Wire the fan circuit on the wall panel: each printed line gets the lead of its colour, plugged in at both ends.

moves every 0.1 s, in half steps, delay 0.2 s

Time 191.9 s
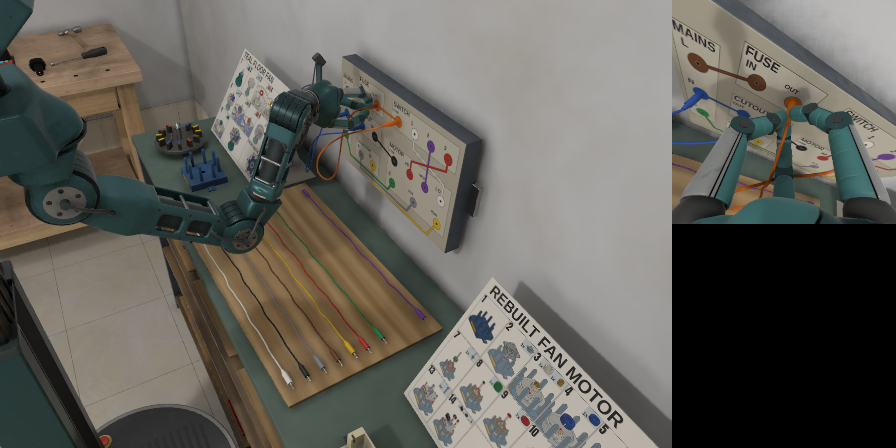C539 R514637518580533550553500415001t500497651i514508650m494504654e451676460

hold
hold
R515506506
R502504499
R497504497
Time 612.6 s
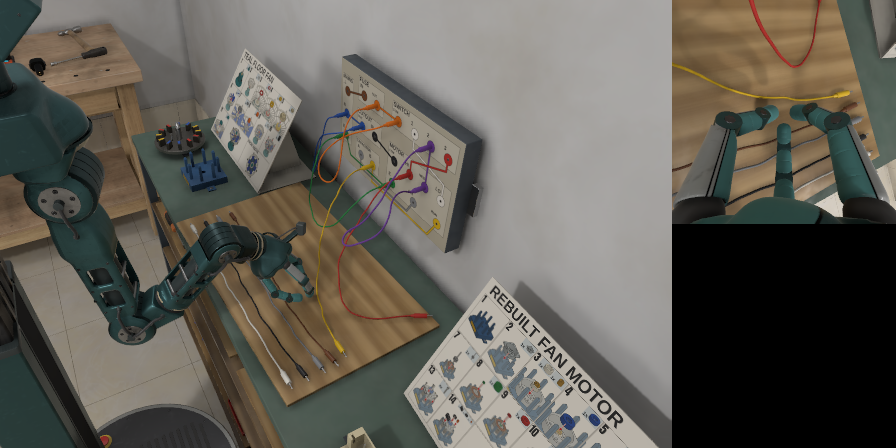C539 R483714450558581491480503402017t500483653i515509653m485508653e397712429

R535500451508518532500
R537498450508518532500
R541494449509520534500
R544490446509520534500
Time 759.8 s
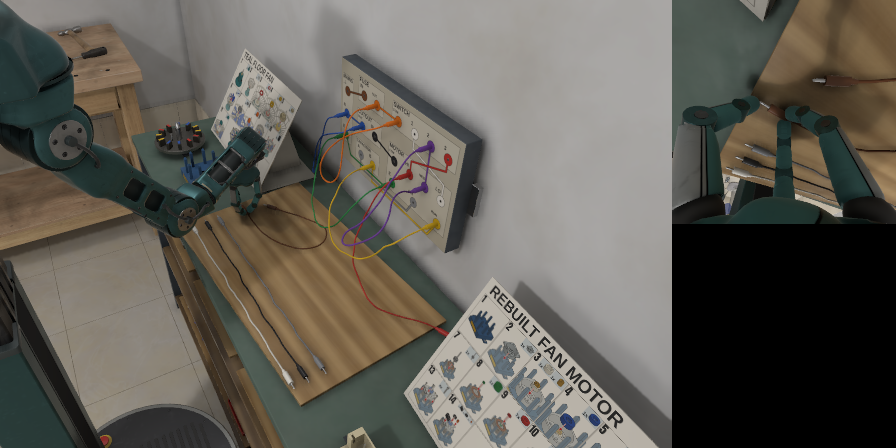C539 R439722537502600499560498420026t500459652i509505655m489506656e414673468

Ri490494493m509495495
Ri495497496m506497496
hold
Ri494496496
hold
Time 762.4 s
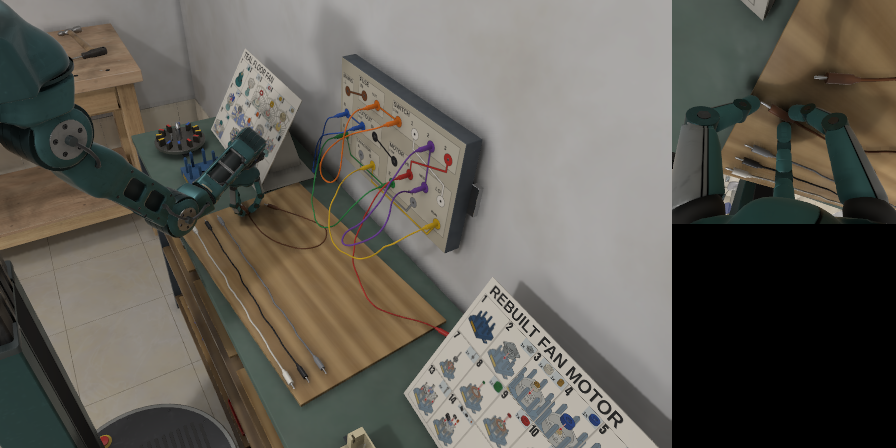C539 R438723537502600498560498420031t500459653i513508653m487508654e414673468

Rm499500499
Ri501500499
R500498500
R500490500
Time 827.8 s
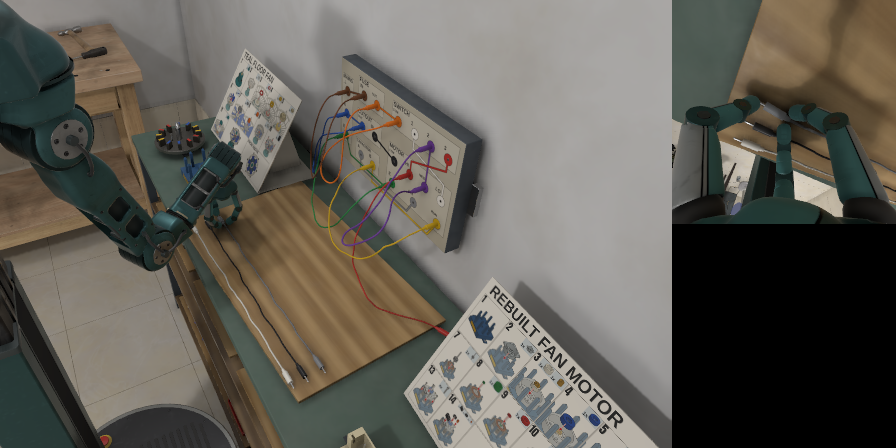C539 R425723523499600502554502416033t500459653i514508653m485508652e403683453

R500504500t500501499
Rt500502499
Ri493496500m507496500
Rt500502500i492495500
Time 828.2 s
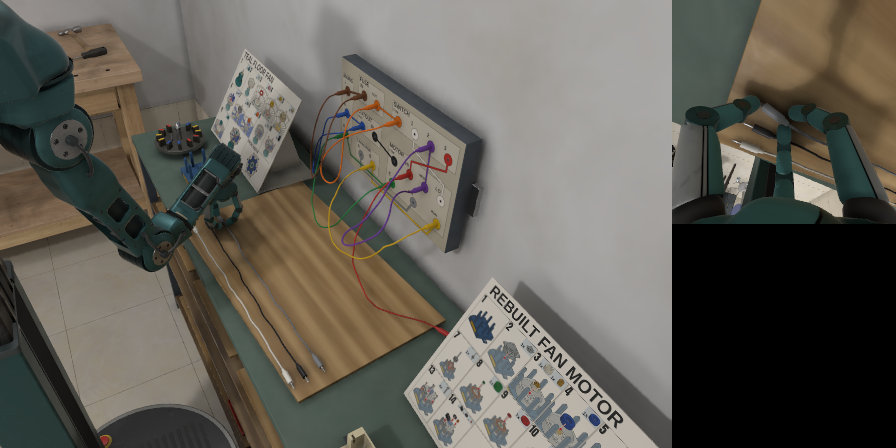C539 R425723523499600502554502416032t500459652i513508652m485508652e403683452

Rm507496500
Rt500499501
Rt500498501m504498500
Rt500497501m505497499
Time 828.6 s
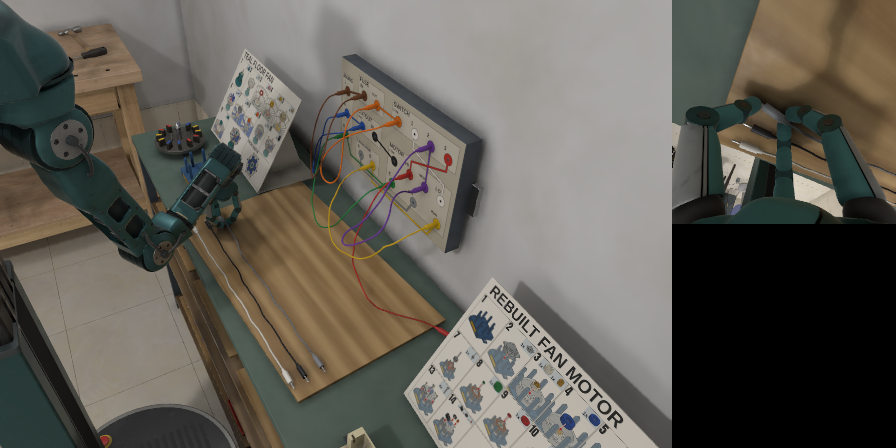C539 R426723523500600502554502416024t500461652i509505653m491505653e403683453

Rm507496498
Rt500498500m508496496
Ri497498499
Rt500501499m502499497
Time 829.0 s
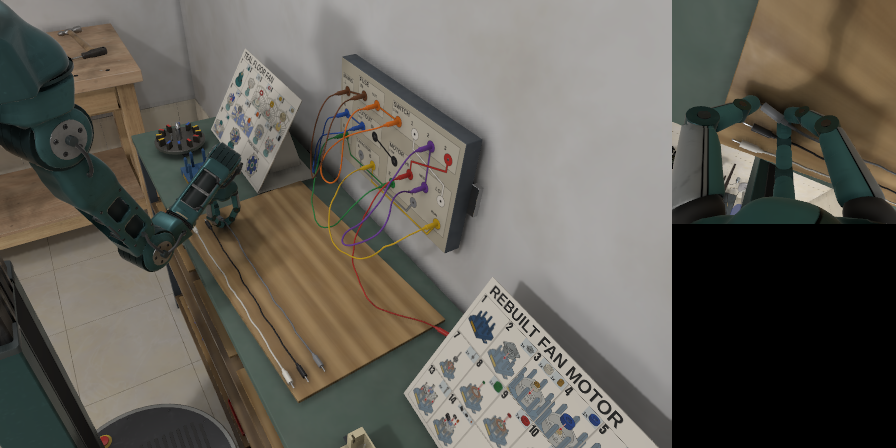C539 R426723523500600502554502416022t500459653i508504653m494504653e403683453

Rt500503498m499501499
Rt500504498m498501500
Rt500505499
Rt500504500
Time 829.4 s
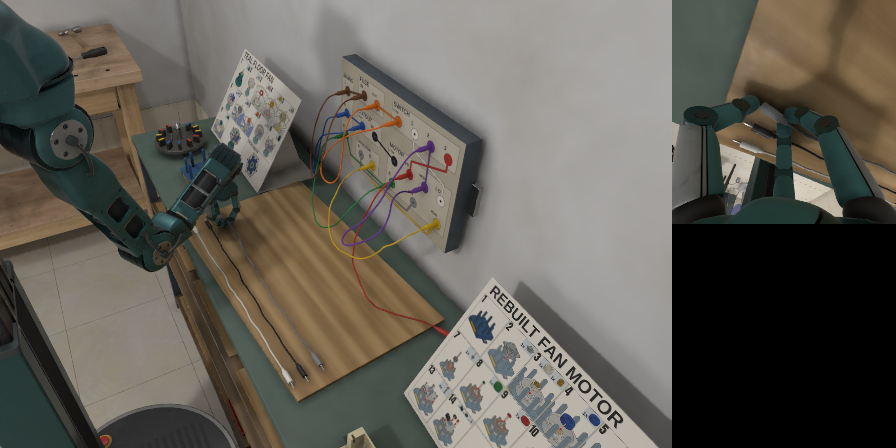C539 R425723523499600502554502416021t500459652i507504653m494503652e403683452

Rt500503501
Rt500501502
Rt500498503
Rt500496502
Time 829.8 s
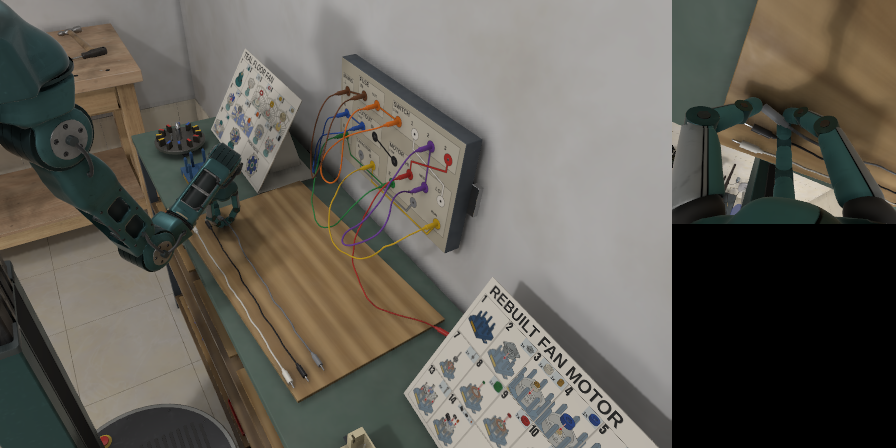C539 R426723523499600502554502416020t500463651i507504653m492504652e403683453

R499504498503500503500t500494501
R500502497513500510500t500494500i496498499
R500500497520500515500t500495498
R500500497516500513500t500500498
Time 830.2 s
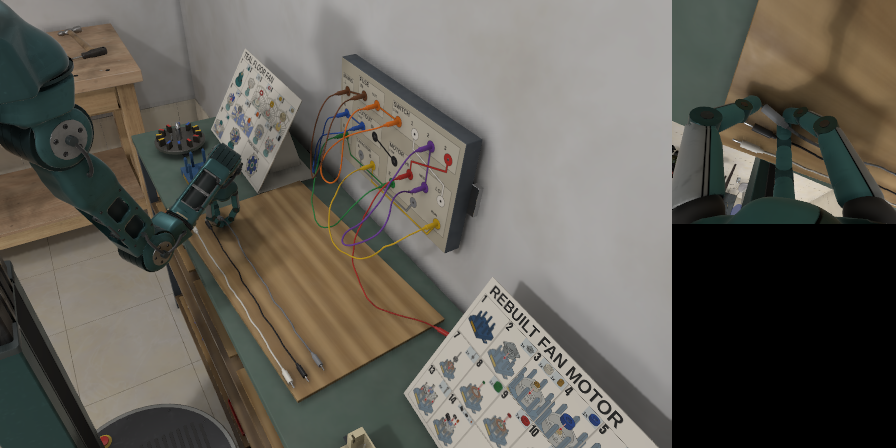C539 R425723523499600503554503416022t500459654i506504653m492505652e403683452

R500500500507500505500t500503499i496498499
hold
hold
Rt500501500
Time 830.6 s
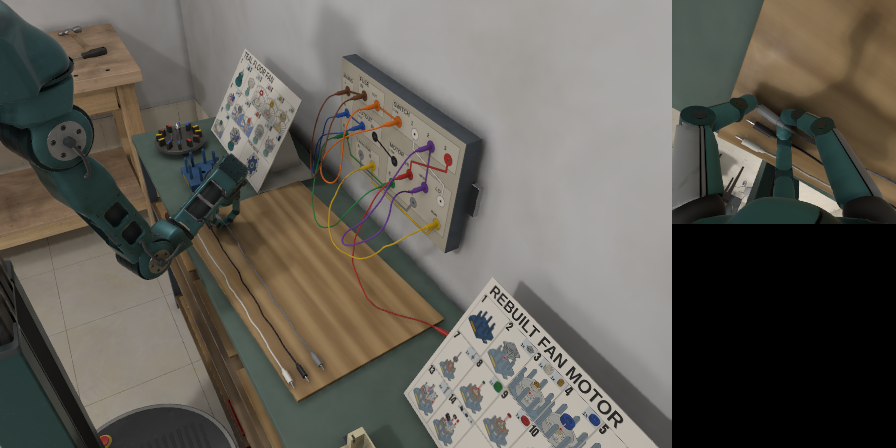C539 R425723523491599513554516417021t500457652i504502653m492505652e403684448

hold
R500500500503500503500t500503500i501500500m503498500
R500498497513500510500t500504500m505497499
R502498496525500518500t500504500
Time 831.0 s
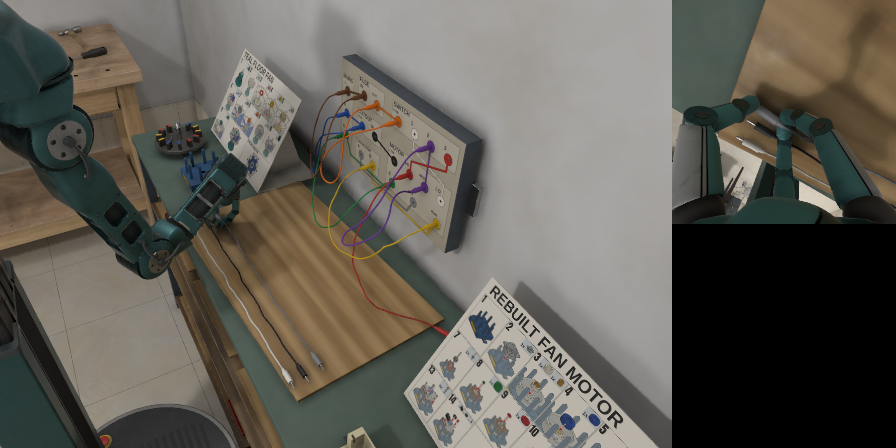C539 R425723523492599513554516417020t500459652i503502653m492505653e403684448

R502496496532500520500t500501500i497498498m502499498
R503496497532500520500t500504499i491495495m507496495
R500498497530500522500t500508498i486492491m513493492
R502498499532500523500t500510497i484491489m515491490
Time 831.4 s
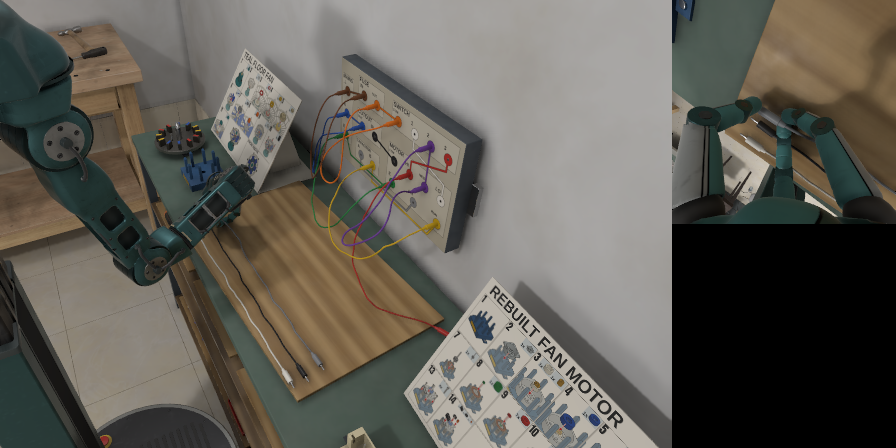C539 R425722523482594528551534421018t500461652i505503653m493504653e402685444

R502498499532500523500t500505499i491495494m511494494
R502498499532500520500t500502500m512493494
R502500499532500520500t500497502i502501500m503499500
R500500497530500522500t500501502
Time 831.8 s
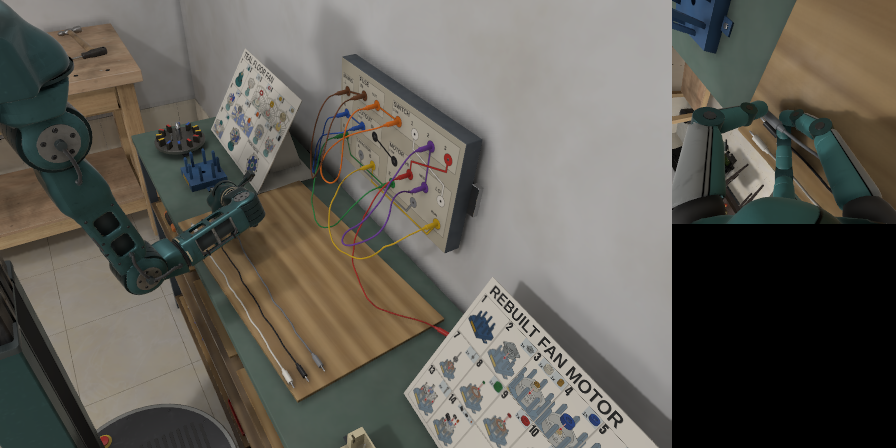C539 R425721524468581549544559432010t500470650i502501652m493504652e402686439

R502500499530500522500
R500500500529500520500t500503500
R501500502517500512500t500505500
R500500500
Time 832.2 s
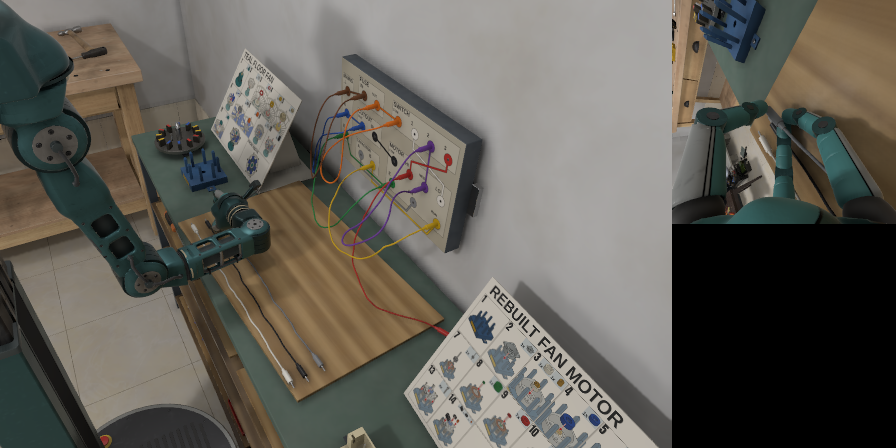C539 R425720524457562566534579448014t500470652i505503653m492504654e403686438

R500500500500500500500t500504500
Rt500504500
Rt500504500
Rt500504500
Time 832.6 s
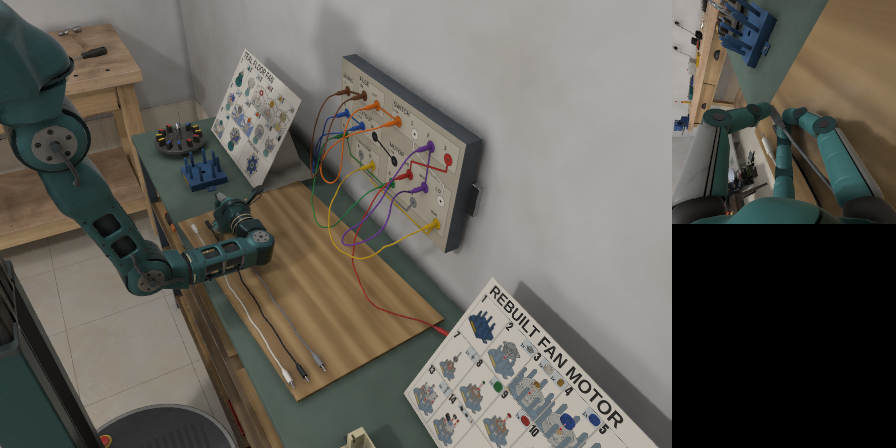C539 R425720524454554571530584455011t500475652i506503653m492504654e404686439

Rt500505500
R499498498t500502499i496497497m506496496
R497492497t500505497i490494494m512493493
R495482497t500509496i486492491m516491490
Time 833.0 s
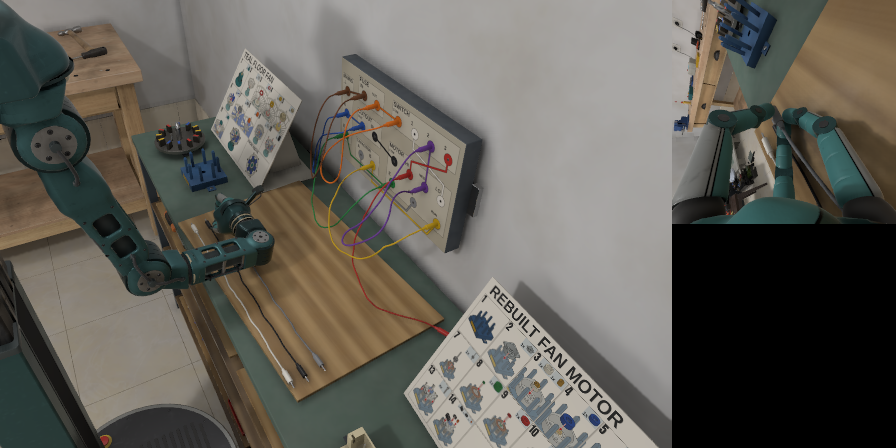C539 R425720524454554571530584455008t500479653i506503653m492504654e404686439

R492472496t500509496i485491490m517490489
R491468495
R495480497t500504498i489494494m513492492
hold
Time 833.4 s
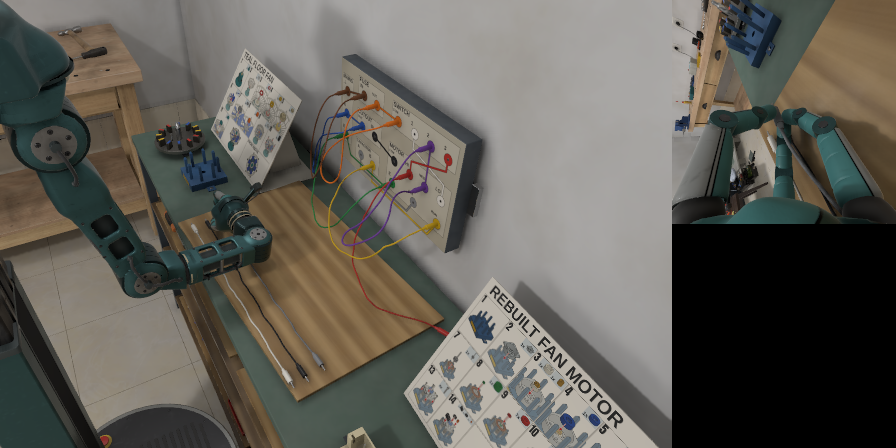C539 R424717523455554570530584454005t500481651i505503652m493504654e403686438

R500500500
Rt500505498
hold
hold
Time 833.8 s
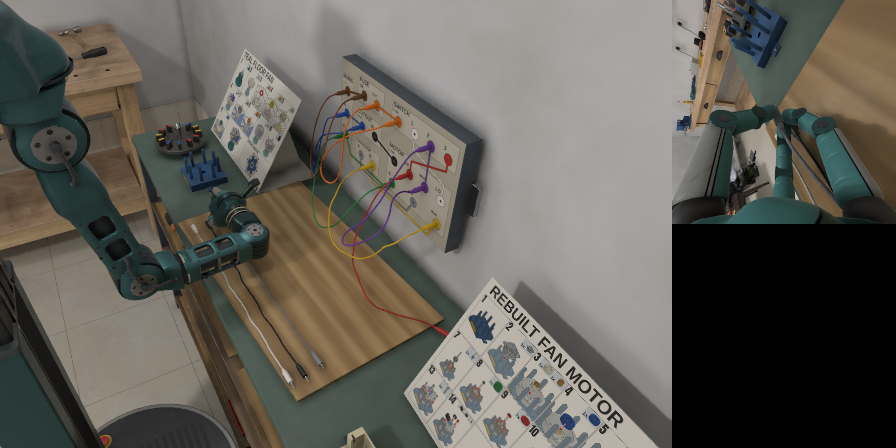C539 R423714523455554571530584454005t500480651i505503653m493504654e401686437

R504490502499504496500
R511480504498508488500
R518472503498512481500
R523466500498514476500
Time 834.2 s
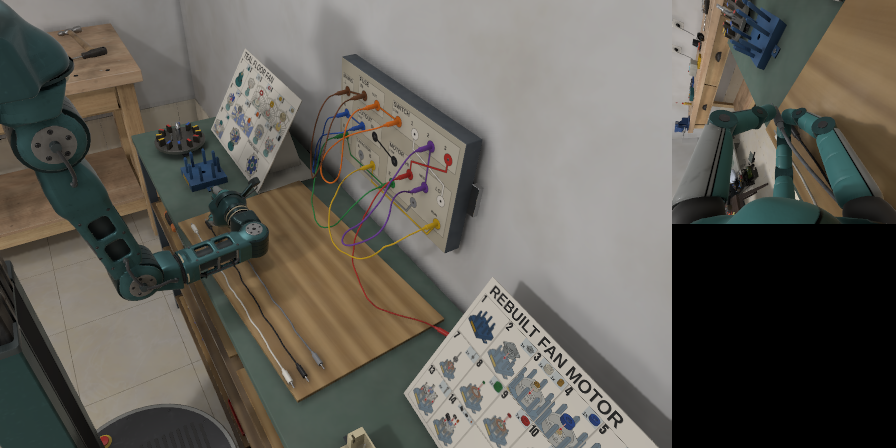C539 R424713523457556571531583453005t500481651i505503653m493504654e401687436

R526464497497518471500
R529464497498518468500
R527468496496518467500
R527472496498518466500
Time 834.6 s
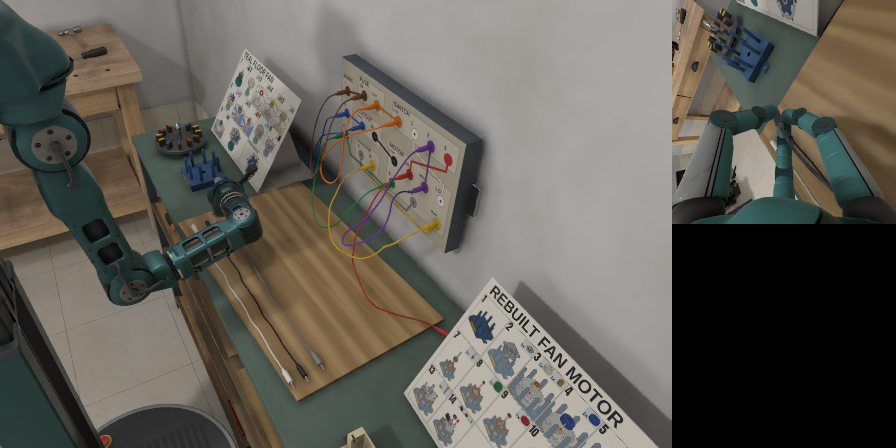C539 R429706523476564573540575448005t500481651i505503653m493504654e397687434

R527476496498518466500
R527476496497516464500
R526478494495516463500
R525480495497516464500
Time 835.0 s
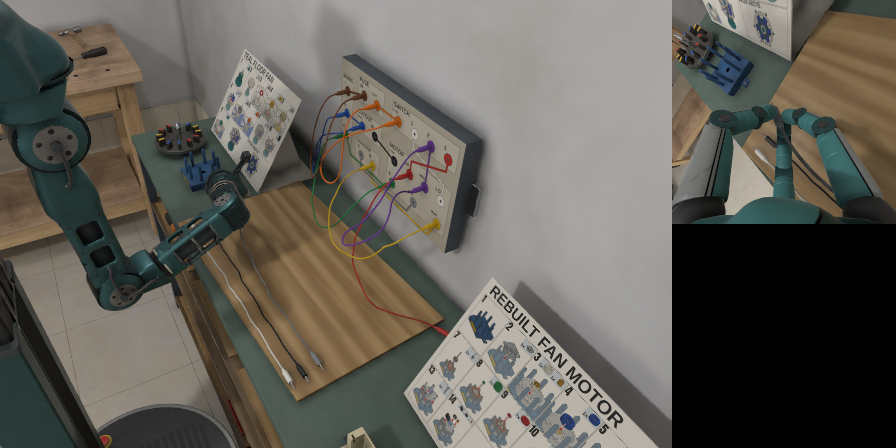C539 R436701522502568573550562440005t500481651i505503653m493504654e393688431

R525482495497514464500
R525484495497514464500
R525484495495514463500
R522484495495512463500
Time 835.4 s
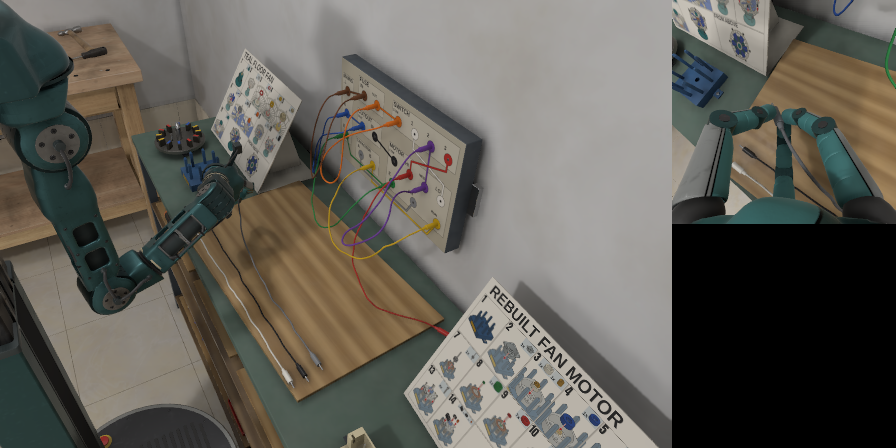C539 R442696521528567569557546432005t500481651i505503653m493504654e389688428

R523484497497512461500
R525486495497512461500
R525488495495512463500
R526488497495510463500
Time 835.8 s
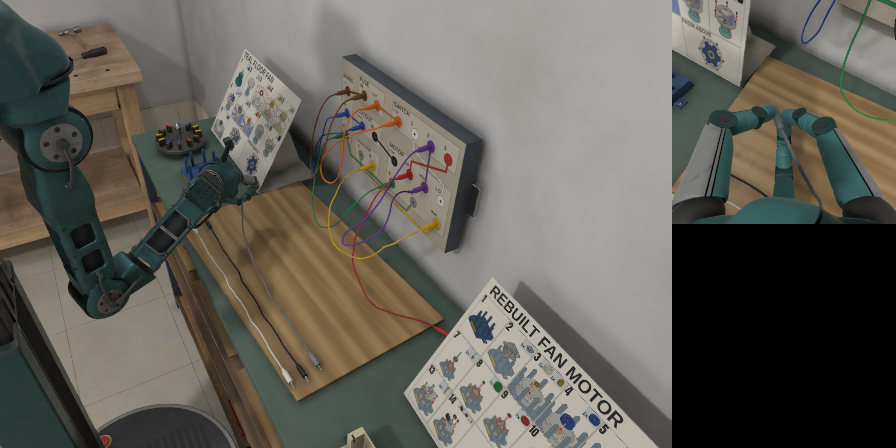C539 R448693519552558563561527425005t500481651i505503653m493504654e387688426

R524488498495510463500
R526490497495512463500
R526490497495510463500
R527488499495510463500
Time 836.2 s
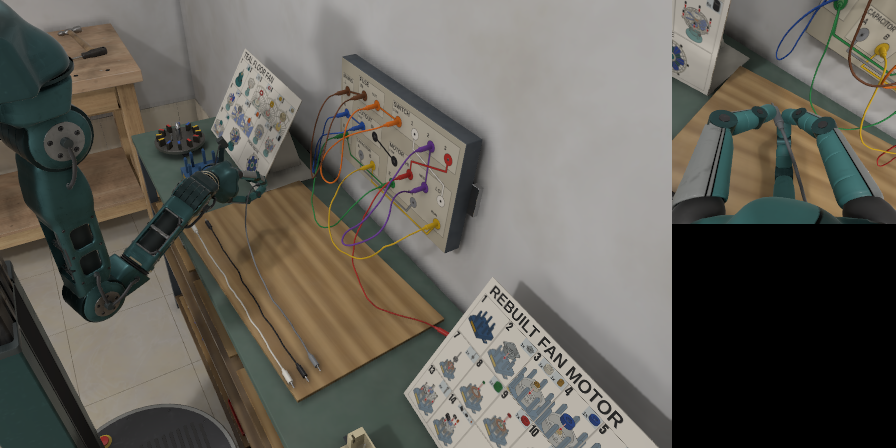C539 R454690518571544556559507420005t500481651i505503653m493504654e385688424

R527490499494510464500
R528490500494510464500
R531490500494510461500
R531490500494510461500
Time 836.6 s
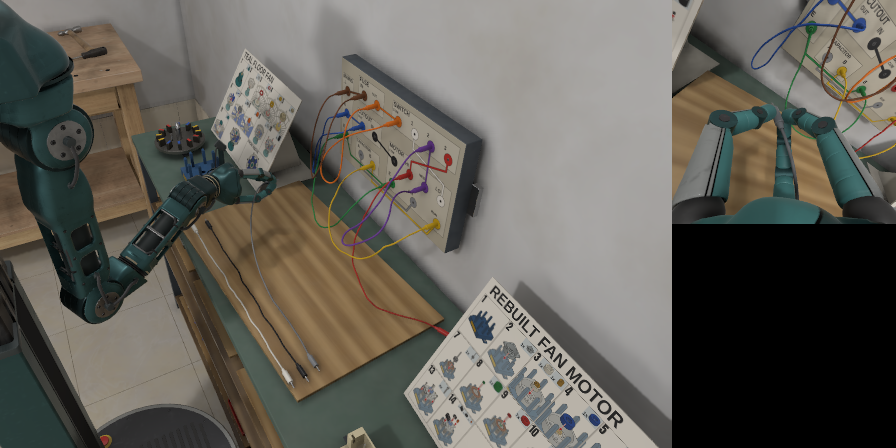C539 R460687518584525548552488416005t500481651i505503653m493504654e385688422

R531490500495510463500
R534488501494510464500
R537490501493508462500
R541490503493508462500
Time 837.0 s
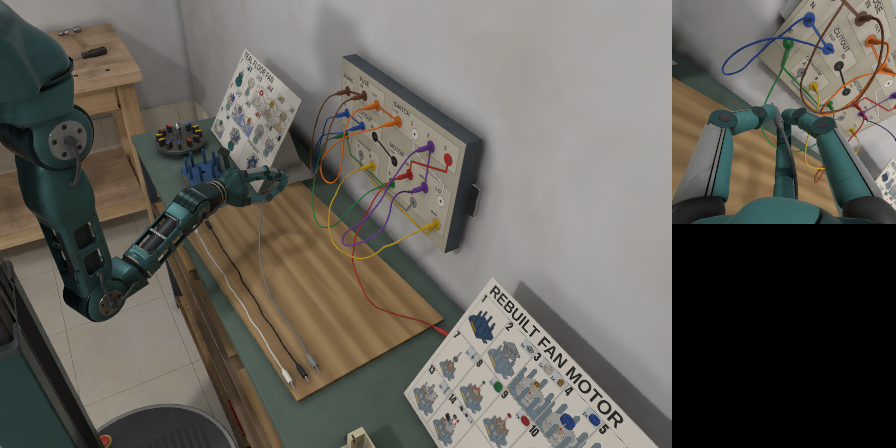C539 R467684517591503541540471413005t500481651i505503653m493504654e386688423

R548488505494510464500
R555486507496510467500
R574480515496506480500
R593476523
